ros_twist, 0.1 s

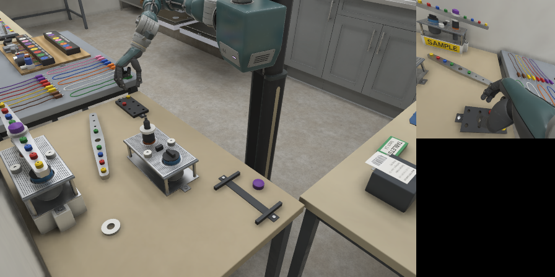R 444 -138 917, 2 31 -95, 100 -8 0, 32, tips 15 24 124, 24 70 126, 6 73 125, -10 41 65, -21 39 60. Base. Camera 666 937 1458, -36 -71 -60, -89 46 -1

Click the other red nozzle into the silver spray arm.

twist: {linear: {x: 0.078, y: -0.050, z: 0.003}, angular: {x: -0.66, y: 0.09, z: -0.11}}
gripper: {position: 0.028}
thumb: {thumb_x: 0.000, thumb_y: 0.000, thumb_z: 0.000}
index: {index_x: 0.000, index_y: -0.015, index_z: 0.001}
middle: {middle_x: 0.001, middle_y: 0.011, middle_z: 0.000}
ring: {ring_x: 0.000, ring_y: 0.000, ring_z: 0.000}
little: {little_x: 0.000, little_y: 0.000, little_z: 0.000}
cmd_vel: {linear: {x: 0.000, y: 0.000}, angular: {z: 0.00}}
